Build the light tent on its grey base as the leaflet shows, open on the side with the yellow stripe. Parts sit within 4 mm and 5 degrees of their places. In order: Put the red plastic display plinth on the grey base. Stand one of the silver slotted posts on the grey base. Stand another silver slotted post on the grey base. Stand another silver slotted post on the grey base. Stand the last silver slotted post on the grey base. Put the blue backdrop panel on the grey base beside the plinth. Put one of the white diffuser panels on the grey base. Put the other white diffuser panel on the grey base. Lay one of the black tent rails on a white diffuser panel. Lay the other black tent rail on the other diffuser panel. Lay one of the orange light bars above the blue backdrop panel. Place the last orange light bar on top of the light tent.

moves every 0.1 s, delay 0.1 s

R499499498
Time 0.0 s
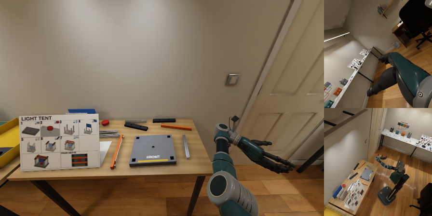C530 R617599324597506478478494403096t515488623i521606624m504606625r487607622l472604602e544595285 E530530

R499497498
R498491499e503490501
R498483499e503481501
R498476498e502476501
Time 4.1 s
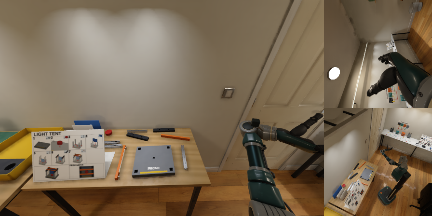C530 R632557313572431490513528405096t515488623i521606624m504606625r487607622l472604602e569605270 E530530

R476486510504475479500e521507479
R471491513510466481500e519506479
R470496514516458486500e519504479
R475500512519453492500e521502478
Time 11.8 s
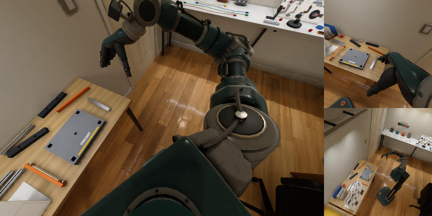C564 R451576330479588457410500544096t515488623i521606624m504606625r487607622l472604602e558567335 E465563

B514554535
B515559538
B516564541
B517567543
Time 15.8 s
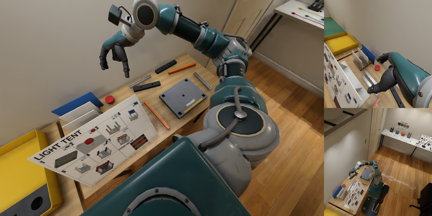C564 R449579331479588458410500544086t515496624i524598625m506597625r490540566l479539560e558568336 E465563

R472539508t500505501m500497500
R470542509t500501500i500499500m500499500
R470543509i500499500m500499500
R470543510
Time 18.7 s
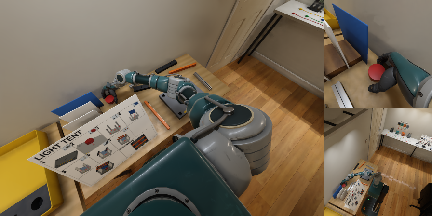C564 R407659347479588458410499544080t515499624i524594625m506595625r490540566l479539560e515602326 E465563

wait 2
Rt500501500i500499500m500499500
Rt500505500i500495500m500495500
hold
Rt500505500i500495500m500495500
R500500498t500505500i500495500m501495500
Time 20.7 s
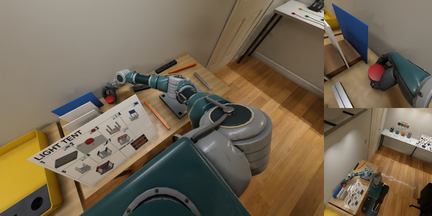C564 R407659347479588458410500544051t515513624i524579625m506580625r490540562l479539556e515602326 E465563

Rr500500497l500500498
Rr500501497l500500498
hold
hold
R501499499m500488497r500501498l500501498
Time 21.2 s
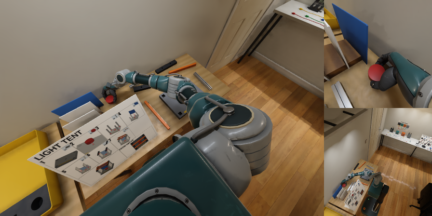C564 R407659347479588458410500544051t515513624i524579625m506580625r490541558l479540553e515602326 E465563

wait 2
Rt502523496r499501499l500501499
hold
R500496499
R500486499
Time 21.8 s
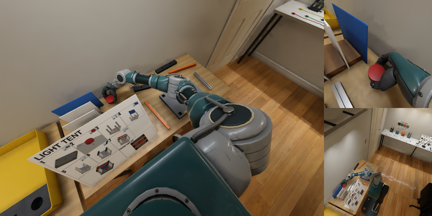C564 R408659347479588458410500544051t515513624i524579625m506580625r490542556l478541551e515602326 E465563

R502476499500500501500
R510467501499501504500
R522464503497503507500
R539471506494505511500e551499502
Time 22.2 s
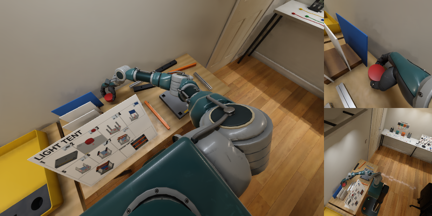C564 R409650347477588458411498545051t515513624i524579625m506579625r490542556l478542551e520600328 E465563

R550481507493506515500e561504494
R555486508492506517500
R554486507493506517500
R554487506494506516500
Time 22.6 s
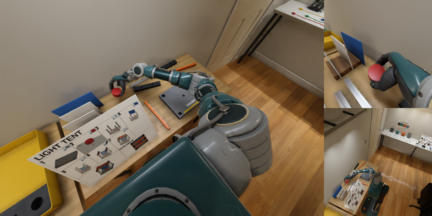C564 R425641350460579454415487552051t515513624i524579625m506579625r490542556l478542551e543600326 E465563

R555489504495506514500
R556492501497506512500
R556494498500506510500
R556497494503506508500
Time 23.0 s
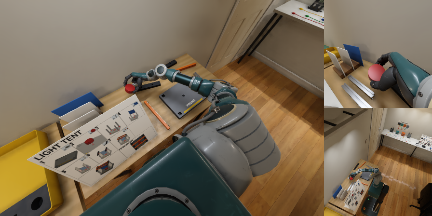C564 R450635352438564454426472561051t515513624i524579625m506579625r490542556l478542551e565602314 E465563

R555499492505506505500
R555501489506505501500e541487466
R554503489507504499500e538483468
R554504492507503496500
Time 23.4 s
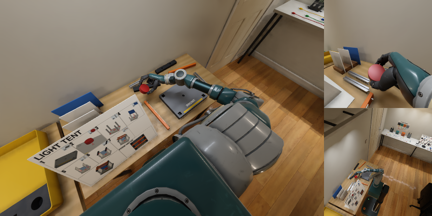C564 R470634350430561463433463565051t515513624i524579625m506579625r490542556l478542551e583599300 E465563

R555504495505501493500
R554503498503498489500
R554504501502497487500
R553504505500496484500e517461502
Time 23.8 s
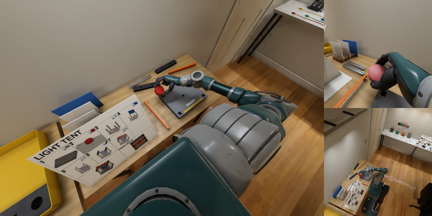C564 R495636348436571471431464563051t515513624i524579625m506579625r490542556l478542551e596588290 E465563

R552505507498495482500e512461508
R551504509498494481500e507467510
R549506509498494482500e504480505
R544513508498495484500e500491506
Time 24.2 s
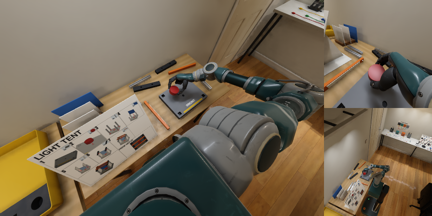C564 R518638350457583466421483559051t515513624i524579625m506579625r490542556l478542551e601573291 E465563

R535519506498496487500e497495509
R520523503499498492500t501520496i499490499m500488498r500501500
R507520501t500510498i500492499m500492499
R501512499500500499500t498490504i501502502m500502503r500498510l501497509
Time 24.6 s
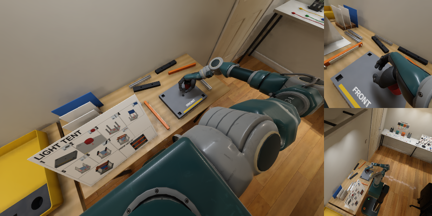C564 R532644353473588462416498554019t517534621i523567624m506568623r490542556l478542551e601571294 E465563

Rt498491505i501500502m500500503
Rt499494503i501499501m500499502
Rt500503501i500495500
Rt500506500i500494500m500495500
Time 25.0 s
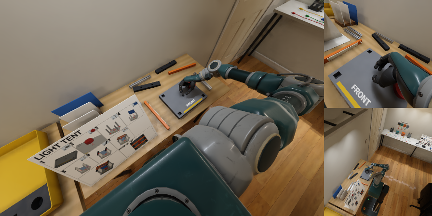C564 R533648353474589462416499554021t515529624i524564626m506565625r490540565l479539559e600571295 E465563

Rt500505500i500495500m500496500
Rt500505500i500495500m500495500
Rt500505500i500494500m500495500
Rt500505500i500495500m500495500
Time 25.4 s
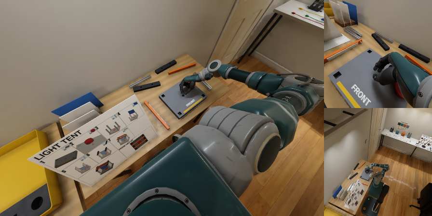C564 R533648353474589462416499554008t515535625i524558625m506560625r490540566l479539560e600571295 E465563

Rt500505500i500494500m500495500
R500499500t500497500i500504500m500502500
R504497506500499500500t500490500i500514501m500509500
R509494513499497500500t500484500i500517500m500515500
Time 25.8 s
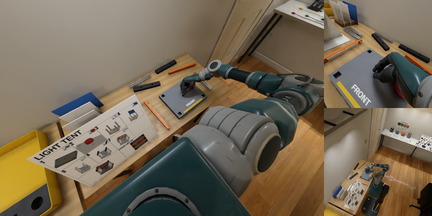C564 R533648353474589462416499554000t515540625i524552626m506555625r490540566l479539560e600571295 E465563

R516491522499495500500t500482500i500517499m500517500
R521489528499494500500t500482500i500516499m500517500
R524487529500494500500t500482500i500518500m500517500
R524487527501495500500t500482500i500518500m500517500
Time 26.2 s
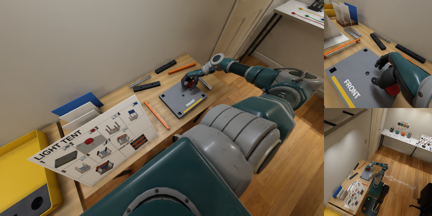C564 R539645362477588459413500549039t515520625i524574625m506575625r490540566l479539560e597571301 E465563

R519489520t500485500i500514500m500514500
R513492513
R506495506
R502498501
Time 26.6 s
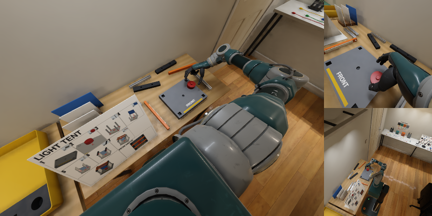C564 R548641371478588458411499545077t515501625i524593626m506593625r490540566l479539560e593574306 E465563

hold
hold
R499499498500500500500
hold
R501500499499501501500
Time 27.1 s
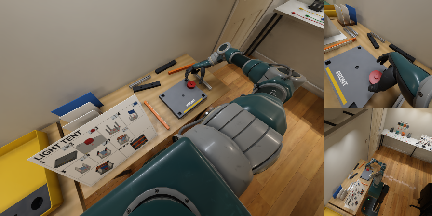C564 R548641372479588458411499545079t515499625i524594626m506594625r490540566l479539560e592574307 E465563

R502501500496504502500
R503503502493507504500
R503504503490509505500
R502504501489511506500
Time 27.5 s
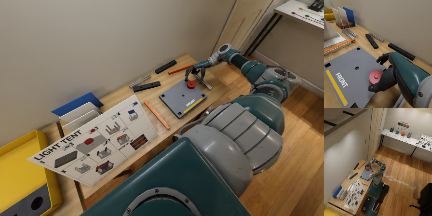C564 R549642373473585455413499550079t515499625i524594626m506594625r490540566l479539560e591577307 E465563

R501502497489512507500
R501501496490511506500
R502500498493508505500
R501499500496505504500
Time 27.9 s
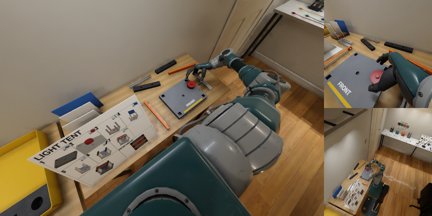C564 R549643372458574448422500563079t515499625i524594626m506594625r490540566l479539560e589582307 E465563

hold
hold
hold
hold
hold
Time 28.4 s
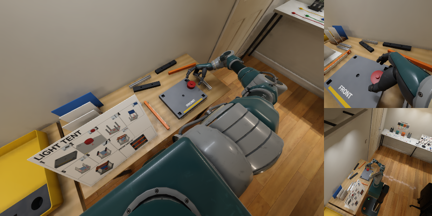C564 R549643373453570447425500566079t515499625i524594626m506594625r490540566l479539560e588583307 E465563

R501506497
R501513497
R500518497500500499500
R499518498
R500517498
